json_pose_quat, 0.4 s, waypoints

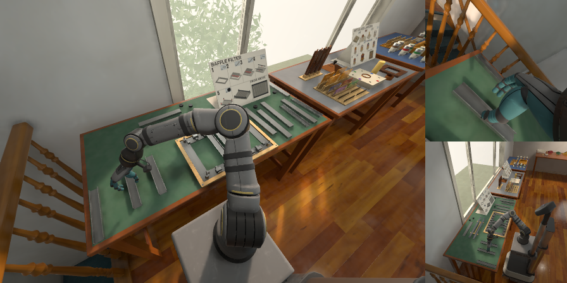R 408 262 75, -1 -1 -100, 0 100 -1, 43, tips 13 12 105, 18 67 105, 3 68 105. Base. Camera 7 120 652, 56 -33 -76, -51 -86 0
{"arm": {"position": [0.408, 0.262, 0.075], "rotation": [0.003, 0.001, -1.000, 0.005], "gripper": 0.043, "thumb": [0.013, 0.012, 0.105], "index": [0.018, 0.067, 0.105], "middle": [0.003, 0.068, 0.105]}, "base": [0.000, 0.000, 0.000]}

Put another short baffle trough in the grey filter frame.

{"arm": {"position": [0.399, 0.403, 0.061], "rotation": [-0.001, 0.001, -1.000, 0.002], "thumb": [0.012, 0.011, 0.105], "middle": [0.003, 0.067, 0.106]}}
